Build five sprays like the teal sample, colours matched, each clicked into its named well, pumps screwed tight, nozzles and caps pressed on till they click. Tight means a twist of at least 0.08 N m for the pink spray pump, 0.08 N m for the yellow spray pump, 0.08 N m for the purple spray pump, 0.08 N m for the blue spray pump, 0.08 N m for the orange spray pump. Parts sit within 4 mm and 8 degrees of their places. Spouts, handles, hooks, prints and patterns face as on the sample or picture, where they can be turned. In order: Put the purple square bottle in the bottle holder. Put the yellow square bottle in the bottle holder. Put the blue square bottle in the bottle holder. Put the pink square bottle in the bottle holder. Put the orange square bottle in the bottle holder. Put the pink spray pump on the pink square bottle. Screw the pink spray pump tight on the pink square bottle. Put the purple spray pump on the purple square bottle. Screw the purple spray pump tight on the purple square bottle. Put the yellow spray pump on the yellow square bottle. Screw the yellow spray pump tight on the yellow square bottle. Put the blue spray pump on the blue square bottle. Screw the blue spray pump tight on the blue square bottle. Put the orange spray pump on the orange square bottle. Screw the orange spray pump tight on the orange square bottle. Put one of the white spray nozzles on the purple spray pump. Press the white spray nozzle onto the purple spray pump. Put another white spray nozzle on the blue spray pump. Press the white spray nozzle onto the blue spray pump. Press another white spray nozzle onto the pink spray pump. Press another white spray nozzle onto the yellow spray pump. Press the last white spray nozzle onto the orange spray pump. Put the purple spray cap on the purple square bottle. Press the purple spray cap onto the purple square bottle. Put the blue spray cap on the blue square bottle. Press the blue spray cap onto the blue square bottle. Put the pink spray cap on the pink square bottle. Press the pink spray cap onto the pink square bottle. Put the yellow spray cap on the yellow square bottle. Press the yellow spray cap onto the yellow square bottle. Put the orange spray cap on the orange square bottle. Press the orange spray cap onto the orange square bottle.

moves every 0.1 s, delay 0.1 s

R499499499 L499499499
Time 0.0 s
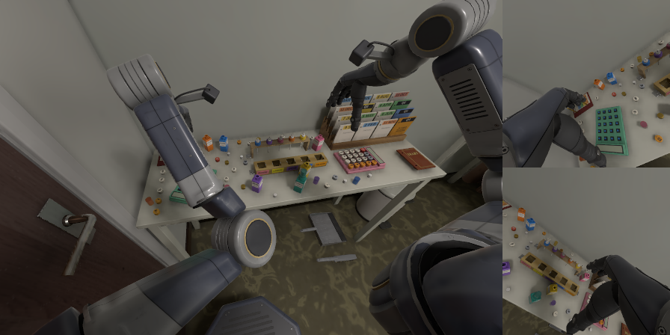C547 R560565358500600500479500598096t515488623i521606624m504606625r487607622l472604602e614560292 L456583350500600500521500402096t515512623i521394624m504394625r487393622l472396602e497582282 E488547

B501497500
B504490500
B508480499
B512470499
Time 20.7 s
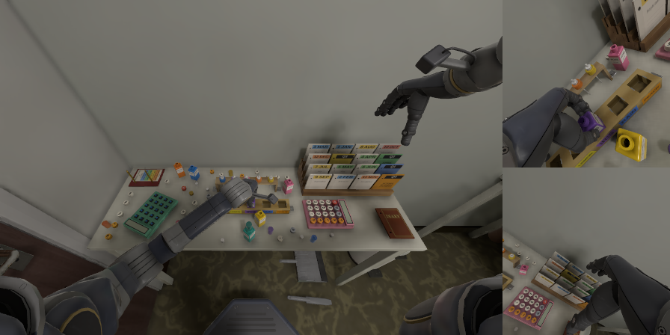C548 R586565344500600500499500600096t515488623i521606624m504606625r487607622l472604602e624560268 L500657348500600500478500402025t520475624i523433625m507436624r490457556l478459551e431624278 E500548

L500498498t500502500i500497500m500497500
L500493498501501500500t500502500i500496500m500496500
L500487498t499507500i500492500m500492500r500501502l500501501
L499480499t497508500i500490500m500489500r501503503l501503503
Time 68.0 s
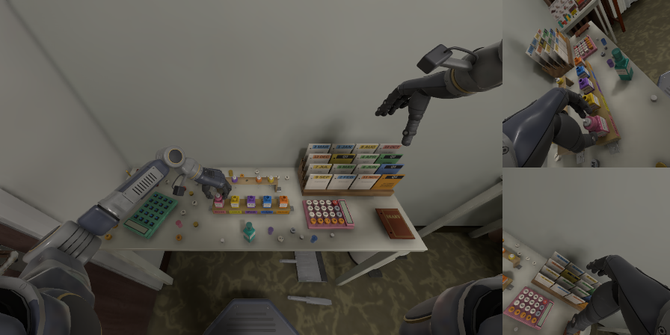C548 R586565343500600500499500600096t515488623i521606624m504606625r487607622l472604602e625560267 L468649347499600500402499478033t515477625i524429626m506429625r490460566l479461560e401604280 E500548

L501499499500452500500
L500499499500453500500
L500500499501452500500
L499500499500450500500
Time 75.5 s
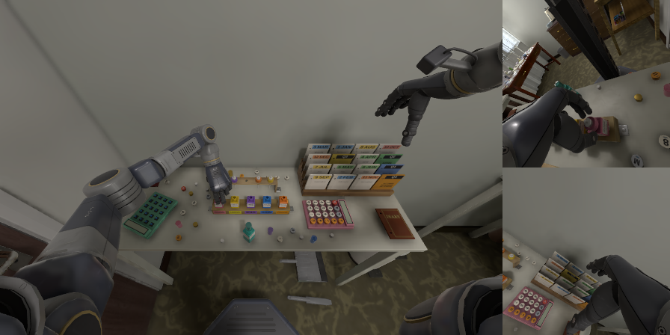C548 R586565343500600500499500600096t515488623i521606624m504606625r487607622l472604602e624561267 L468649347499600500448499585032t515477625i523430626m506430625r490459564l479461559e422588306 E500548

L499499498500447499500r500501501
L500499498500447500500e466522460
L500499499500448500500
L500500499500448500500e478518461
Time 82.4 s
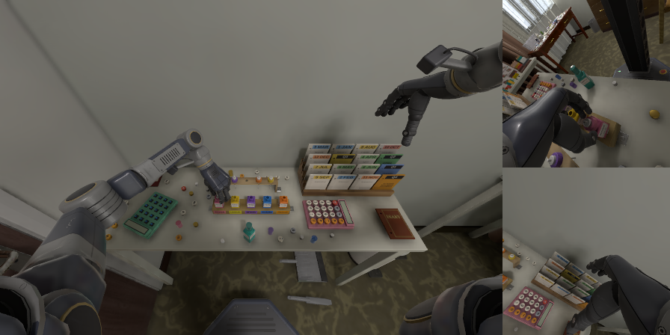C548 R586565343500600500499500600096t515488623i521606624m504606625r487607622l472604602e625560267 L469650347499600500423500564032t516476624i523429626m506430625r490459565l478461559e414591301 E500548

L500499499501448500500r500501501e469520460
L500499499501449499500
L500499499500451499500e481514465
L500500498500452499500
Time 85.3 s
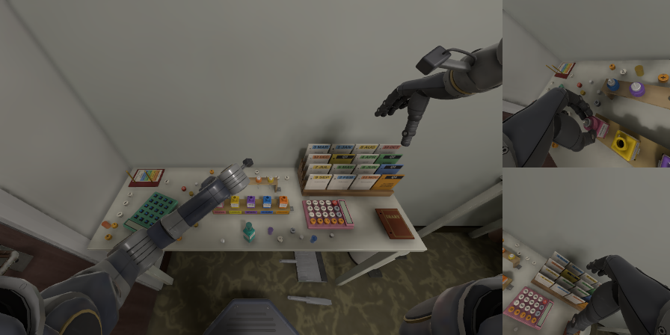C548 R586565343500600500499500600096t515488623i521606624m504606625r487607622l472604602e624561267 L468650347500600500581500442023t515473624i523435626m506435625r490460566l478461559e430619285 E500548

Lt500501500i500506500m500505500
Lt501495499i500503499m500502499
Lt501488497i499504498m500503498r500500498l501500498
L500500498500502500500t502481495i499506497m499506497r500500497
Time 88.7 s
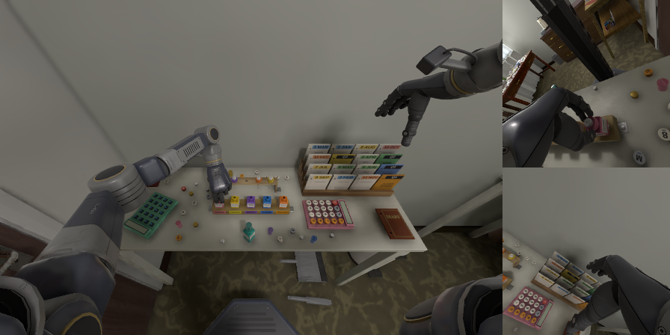C548 R586565343500600500499500600096t515488623i521606624m504606625r487607622l472604602e624561267 L469650347500600500465500594021t513473624i524435626m507438625r490457556l478458551e426585309 E500548

Lt501507500i500492500m500491500r500501502l500501501
Lt501505500i500494500m500490500r500503503l501503503
Lt501503500m500494500r500502506l501502505
Lt501500500r500501504
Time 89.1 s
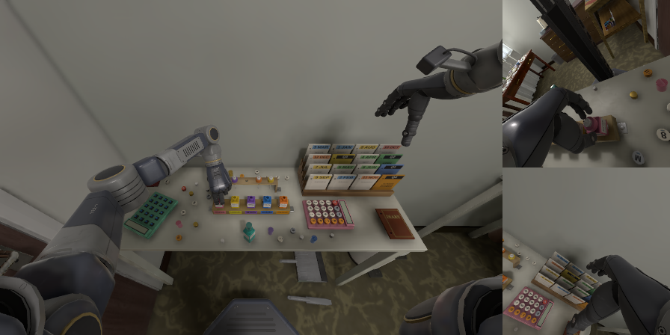C548 R586565343500600500499500600096t515488623i521606624m504606625r487607622l472604602e625561267 L468650347499600500465500594034t514478624i524429626m507430625r490458557l478460552e427585309 E500548

Lm500501500r500500503l500500502
L499499499500489499500r500500502l500499503
L499499499500470500500r500500502e475507487
L498500498500456500500r500500502
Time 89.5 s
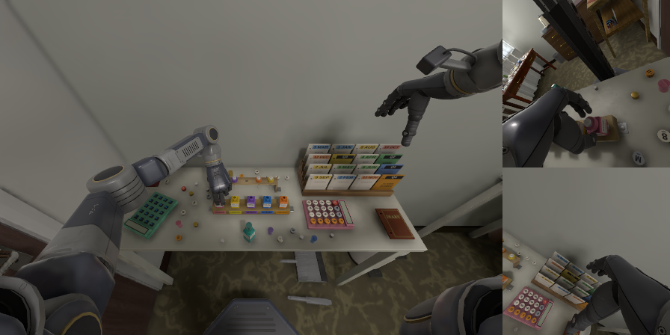C548 R586565343500600500499500600096t515488623i521606624m504606625r487607622l472604602e624561267 L468650347500600500459500591035t515478624i524428626m507428625r490459562l478461556e425586308 E500548

L498499498500452500500r500500502l500500502
L499498499501452499500r500500502e463517469
L500499499501452499500r500500502
L500499499500452500500l501501501
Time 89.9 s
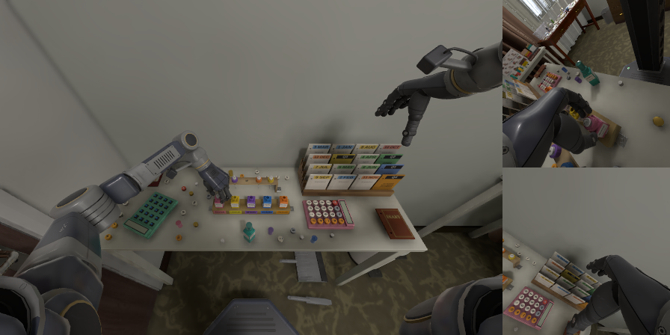C548 R586565343500600500499500600096t515488623i521606624m504606625r487607622l472604602e625560267 L468650347499600500415499552035t515478624i524428626m507428625r490460564l478460559e408592296 E500548

L499499499500452500500e475514465
L499498499500453499500
L500498498500455499500
L501496498500463499500
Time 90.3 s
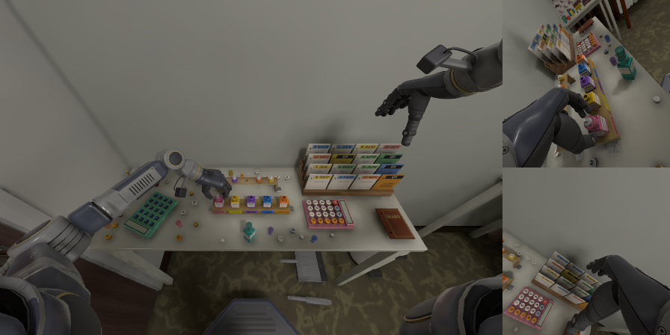C548 R586565343500600500499500600096t515488623i521606624m504606625r487607622l472604602e625560267 L468649347499600500404499474035t515478624i524428626m507428625r490460566l479461560e397599281 E500548

L501489499500480500500e495497494
L501480500500494500500e496489505
L502469503500498500500e496485511
L505467509500498500500e501484518
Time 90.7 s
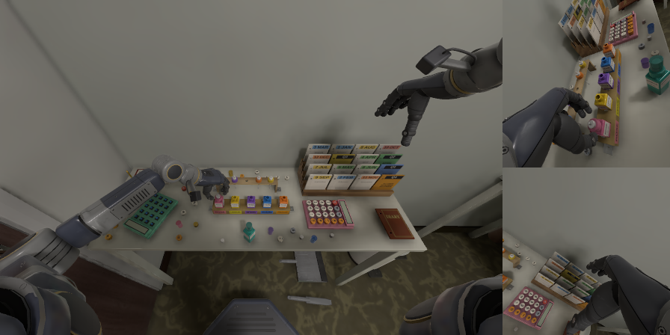C548 R586565343500600500499500600096t515488623i521606624m504606625r487607622l472604602e625561267 L469646347500600500418500442035t515478624i524428626m507428625r490460566l479461560e394599277 E500548

L512478522500498500500e511486527
L518492532500498500500e520490532
L521500536500498500500e525492533
L520505535500497500500e527495529
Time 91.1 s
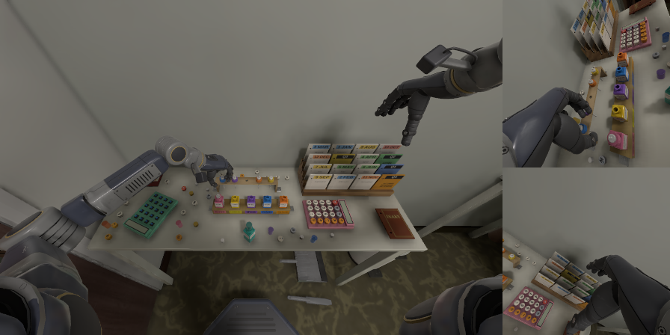C548 R586565343500600500499500600096t515488623i521606624m504606625r487607622l472604602e625560267 L474635356500600500420500440035t515478624i524428626m507428625r490460566l479461560e398593287 E500548

L518512532500497500500e527498524
L514518525501498500500
L508521514501498500500
L502518504i500501499
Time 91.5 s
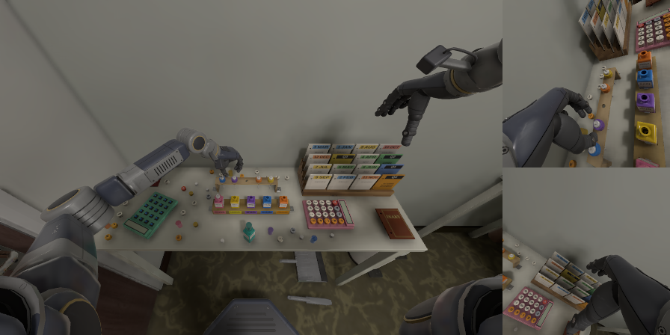C548 R586565343500600500499500600096t515488623i521606624m504606625r487607622l472604602e624560267 L482640370500600499422499437035t515478624i524428626m507428625r490460566l479461560e409591297 E500548

L499509500
hold
hold
hold
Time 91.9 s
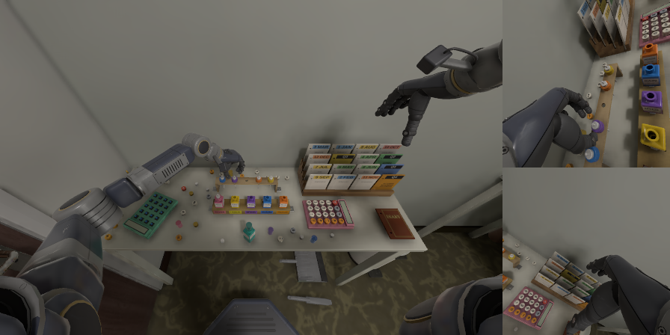C548 R586565343500600500499500600096t515488623i521606624m504606625r487607622l472604602e625560267 L482645372500600500423500436035t515478624i524429625m507428625r490460566l479461560e411594298 E500548

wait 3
L500499498
hold
hold
L499509499t500498500i500501500m500502500
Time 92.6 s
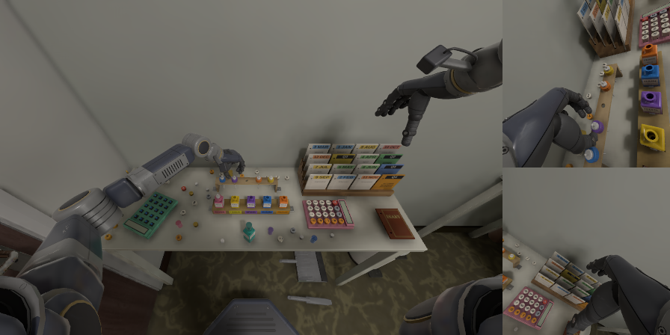C548 R586565343500600500499500600096t515488623i521606624m504606625r487607622l472604602e624560267 L483645372500600500423500436035t515478624i524429625m507428625r490460566l479461560e411594297 E500548

L499518499t500495500i500504500m500505500
L499518499
L499513499t500496500i500504500m500505500
L499506499t500496500i500504500m500505500
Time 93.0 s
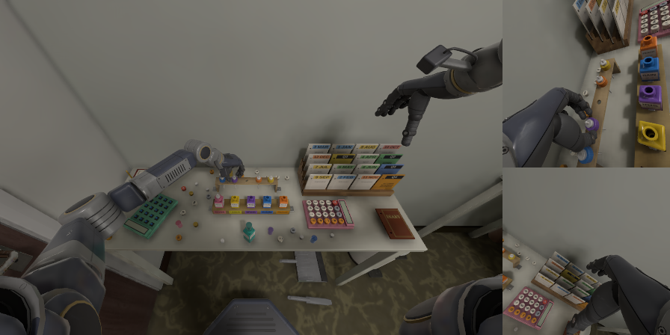C548 R586565343500600500499500600096t515488623i521606624m504606625r487607622l472604602e624560267 L482652372500600500423499436027t515474624i524432625m507433625r490460566l479461560e412596296 E500548

Lt500496500m500505500
Lt500496500i500504500m500505500
L500498499t500501500i500504500m500499500
L500493499
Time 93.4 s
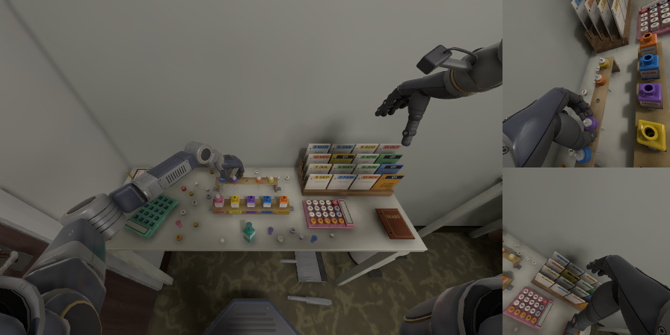C548 R586565343500600500499500600096t515488623i521606624m504606625r487607622l472604602e624560267 L482653372500600500423500436021t515472625i524436625m507436626r490460566l479461560e412597296 E500548

L499485499t500496499i499500500m500503499e497492503
L499474499t501489498i499501500m500506499r500500499l500500498e494487504
L500465498r500500497l500500497e494484505
L500464498t501492498i500502499e495484505
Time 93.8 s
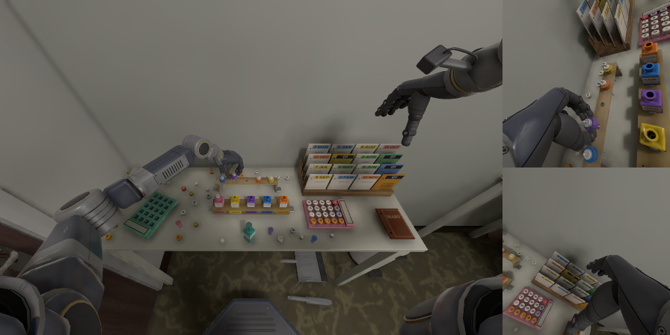C548 R586565343500600500499500600096t515488623i521606624m504606625r487607622l472604602e624560267 L482645372500600500423500436020t515471624i524436626m507436626r490460565l479461559e411594297 E500548

L501469497500498500500t500492498i500504498m499506497r500500497l501500497e496486504
L508476487500492499500t500491498i499505498r500500497e494490501
L516481475500487500500i499504499l501499498
L521488467500484500500t500490497r500500497l500500498
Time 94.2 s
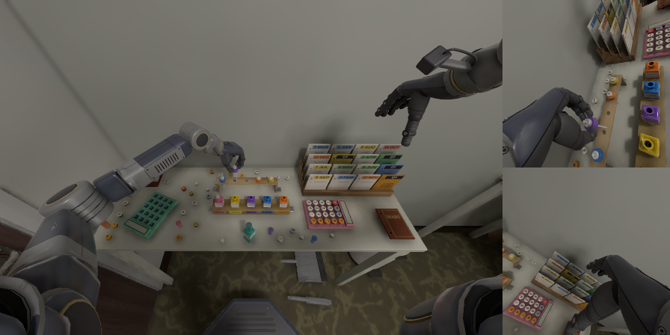C548 R586565343500600500499500600096t515488623i521606624m504606625r487607622l472604602e625561267 L485632368500600500429500430019t515471625i524437625m506437625r490460561l479461556e408588298 E500548

L524493465500483500500t501488497i500504499m500506498l500500498
L525497465499483500500t501487497i499505499r500500497l500500498
L524499466500484500500t500487496m500507497l500499498
L518502473500487500500r500499498l500499498
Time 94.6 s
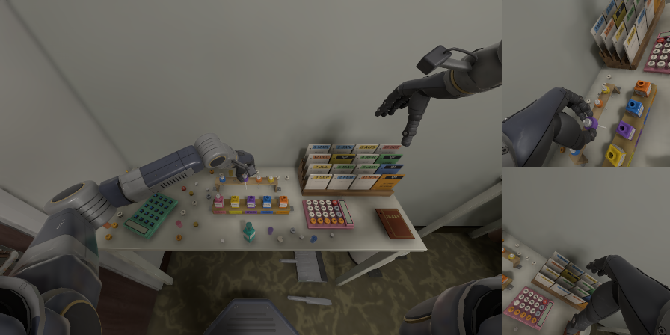C548 R586565343500600500499500600096t515488623i521606624m504606625r487607622l472604602e624561267 L496630353500600500448500414019t515471624i524437625m506437625r490460559l479460553e409589299 E500548

L512503482500491499500e510503505
L505502491e505500503
L500500497r499499499l500499499
hold
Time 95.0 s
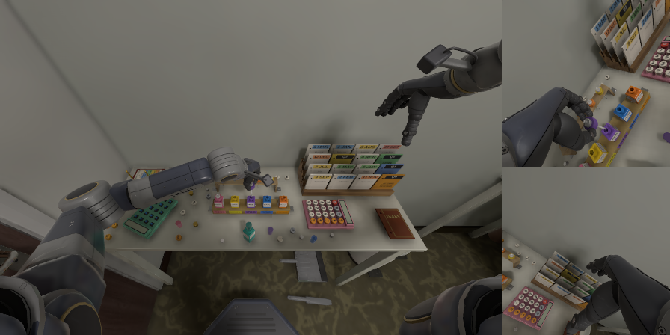C548 R586565343500600500499500600096t515488623i521606624m504606625r487607622l472604602e624560267 L500630347500600501458501409019t515471624i523437625m506437625r491459557l479460552e413591301 E500548

hold
L499501498501500502500r500498499
L500505498503500504500
L500514498
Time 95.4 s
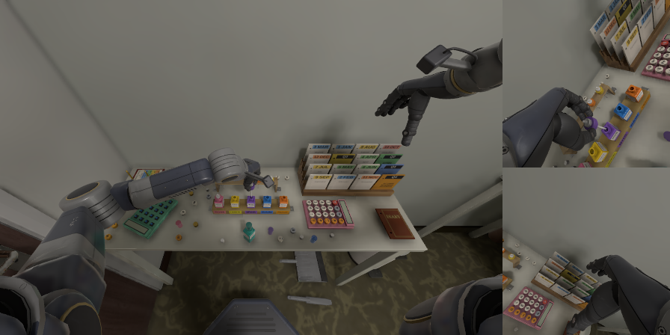C548 R586565343500600500499500600096t515488623i521606624m504606625r487607622l472604602e624560267 L500631347498600502458501409019t515471624i523437625m506437625r490458556l478459551e414591301 E500548

L500522498501500501500
L499526499
L498527499e501510494
L498521499
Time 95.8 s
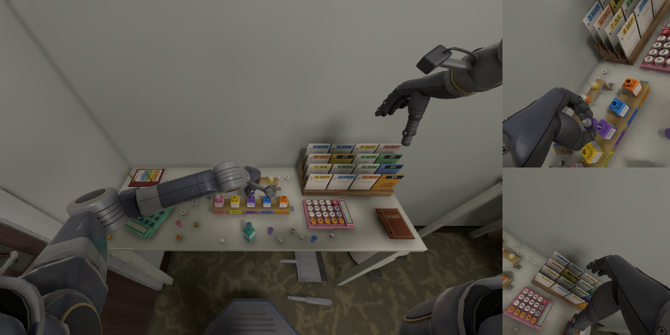C548 R586565343500600500499500600096t515488623i521606624m504606625r487607622l472604602e624561267 L500641347496600503458501409019t515471624i523437625m506437625r490457556l478459551e415595299 E500548

L499513499
L500506499
L499501499
L499500499
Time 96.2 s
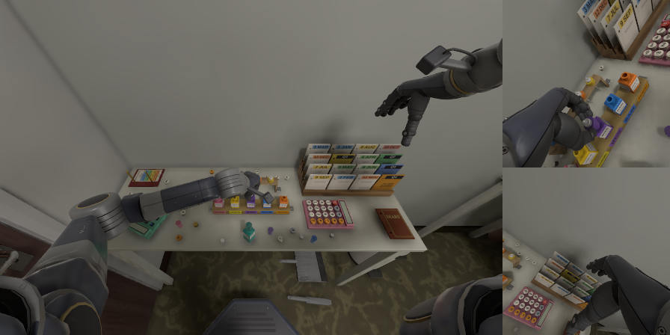C548 R586565343500600500499500600096t515488623i521606624m504606625r487607622l472604602e624561267 L500646347496600503458501409019t515471624i523437625m506437625r490457556l478459551e415597298 E500548

Lt499488497i500506498
hold
hold
Lt500489497i499503499m500506498
L500500499501500501500t501491498
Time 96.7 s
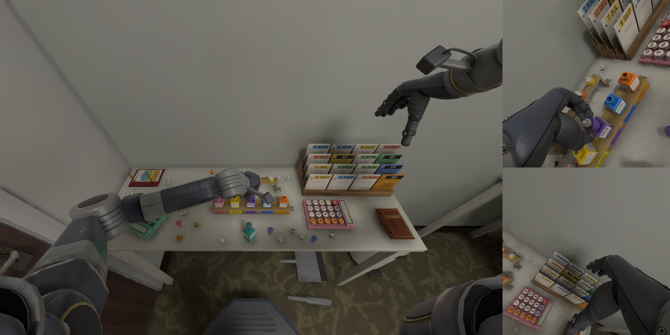C548 R586565343500600500499500600096t515488623i521606624m504606625r487607622l472604602e624561267 L500647347496600503458501409019t514471624i524438625m506437625r490457556l478459551e415598298 E500548

L499502499t501492498i499502499m500505498
L499504499m500505498
L499504499t501493499r500500501
L499503499500501500500i500502500m500504499l500500501
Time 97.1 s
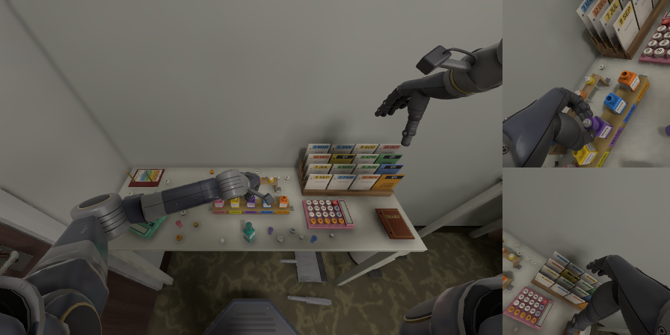C548 R586565343500600500499500600096t515488623i521606624m504606625r487607622l472604602e624561267 L500648347495600504458502409019t514471624i523437625m506437625r490457556l478459551e415598298 E500548

L499502499498506498500r500501501
L498500500495513496500r500501501
L498500500496524497500t500494498l501500501
L499500499499534499500r500500501e485477504
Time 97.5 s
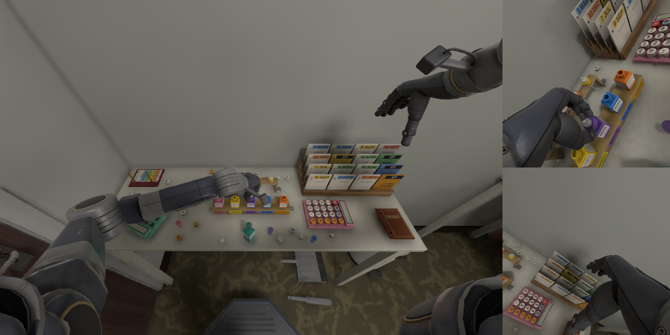C548 R586565343500600500499500600096t515488623i521606624m504606625r487607622l472604602e624561267 L500649347498600501449500414020t515471625i524436625m506437626r490458557l478459552e413597297 E500548

L499500499500538499500
L499500499500537499500
L499500499500536500500e504489508
L499500499500537500500
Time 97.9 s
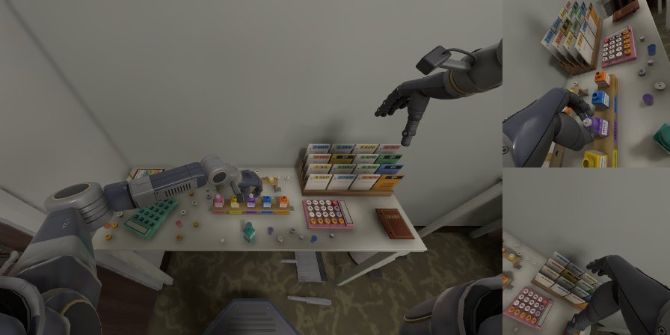C548 R586565343500600500499500600096t515488623i521606624m504606625r487607622l472604602e625561267 L500649347499600500416499446020t515471624i524436625m506437626r490458558l479459552e409588299 E500548

L499500499500540500500
L499500499500542499500
L499500499499547500500e536498518
L499500499499551500500
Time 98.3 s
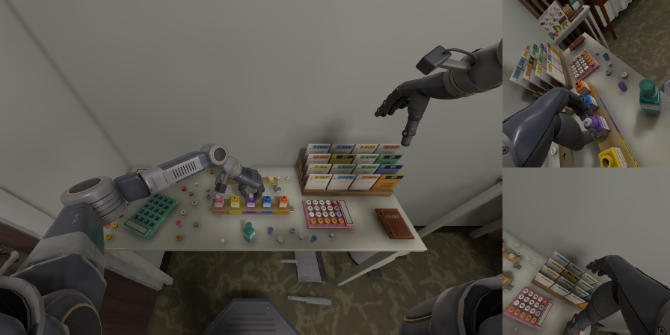C548 R586565343500600500499500600096t515488623i521606624m504606625r487607622l472604602e624561267 L500649347500600501400500508020t515471624i524436625m506437626r490458558l479459552e416589303 E500548

L500500499500553500500
L499500498500554500500e564483519
L499500498500554501500
L499499498500553501500
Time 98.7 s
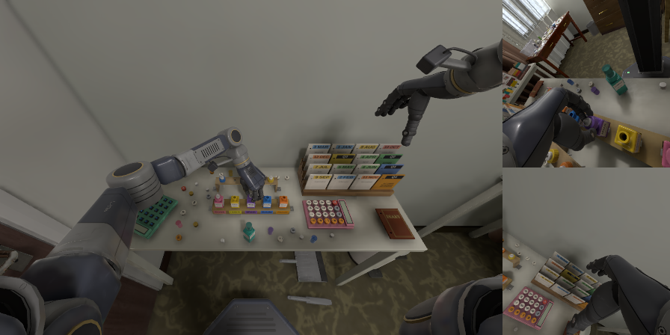C548 R586565343500600500499500600096t515488623i521606624m504606625r487607622l472604602e624560267 L500649347501600500435500576020t516471624i524436625m506437626r490458558l479459552e438584312 E500548

L499499498500536501500
L499499498500515501500
hold
hold
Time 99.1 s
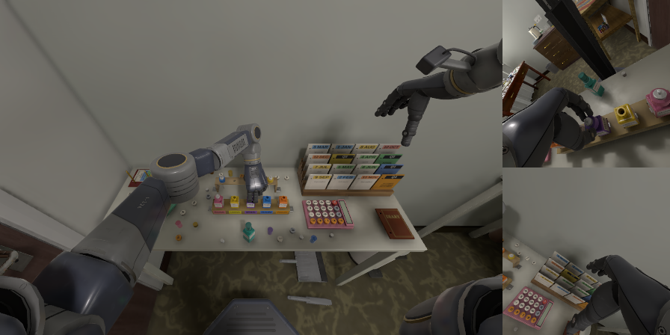C548 R586565343500600500499500600096t515488623i521606624m504606625r487607622l472604602e624561267 L500649347501600500482500598020t516471624i524435626m506437626r490458558l479459552e458580313 E500548

Lt499496500m500503499l500500501
L498499498t500498500i500502500m500501500
Lt501500500i500499500m500499500l500500499
Lt501502500i500498500m500498500l500500499
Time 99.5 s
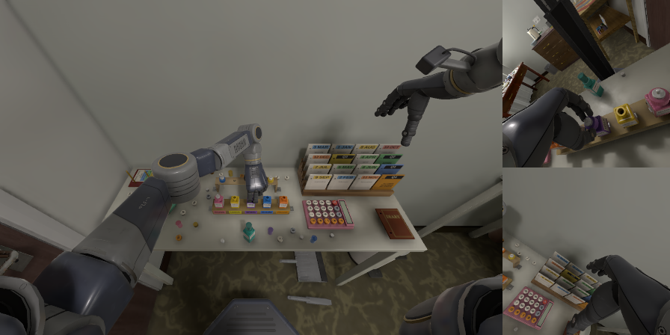C548 R586565343500600500499500600096t515488623i521606624m504606625r487607622l472604602e624561267 L501649347500600500483500598020t515471625i524435626m506437626r490458558l478459553e459580313 E500548

Lt500503500i500497500m500497500
Lt500504500i500496500m500496500
Li500496500m500494500r500501502l500500502
Lt500503500r500502503l500500503
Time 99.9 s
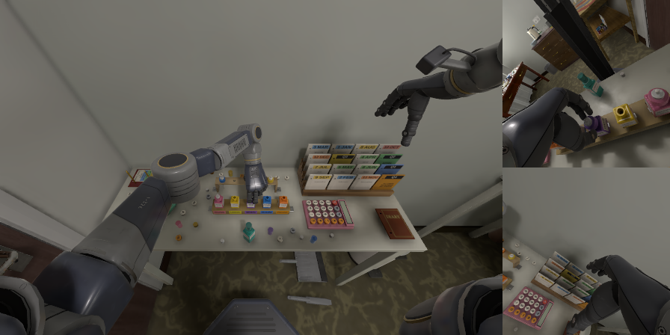C548 R586565343500600500499500600096t515488623i521606624m504606625r487607622l472604602e624561267 L500649347500600500483500598026t515474624i524432626m506433626r490458558l478459552e459580313 E500548

Lr500501503l501502505
Lm500500499
L499499498500498500500r500500502l500501502
L499500498500482500500r500500502l500500502
